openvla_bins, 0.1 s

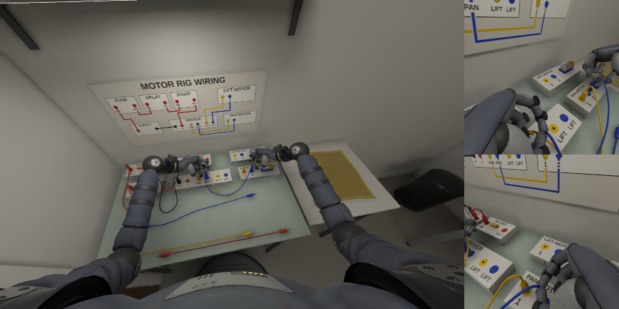R 93 55 727, -56 72 41, -43 -68 60, 0, tips 17 39 107, 19 51 108, 7 45 62, -10 43 56, -22 42 51. L -116 86 700, 68 64 36, -34 71 -62, 0, tips 16 -41 107, 23 -51 108, 6 -45 62, -11 -43 56, -22 -42 50. Base. Camera 676, 0 -63 -78

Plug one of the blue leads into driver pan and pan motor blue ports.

128 128 128 128 128 128 0 128 129 127 128 127 127 128 128 128 128 128 128 128 128 128 128 128 129 127 129 127 0 128 128 128 128 128 128 128 128 128 128 128 128 128 128 128 128 128 128
